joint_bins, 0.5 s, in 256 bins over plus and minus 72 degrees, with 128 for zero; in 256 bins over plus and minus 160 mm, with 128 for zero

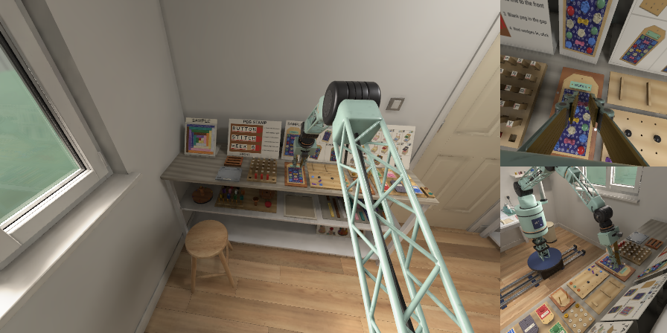R joints -2 64 65 0 28 -1, 1155 45 68, 38 2 -93, 6 -100 0, 27. Torso joints 176. Base. Camera 66 222 821, 80 11 -59, 14 -99 0

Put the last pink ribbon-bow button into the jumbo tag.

126 129 125 122 129 138 33 128 128 128 128
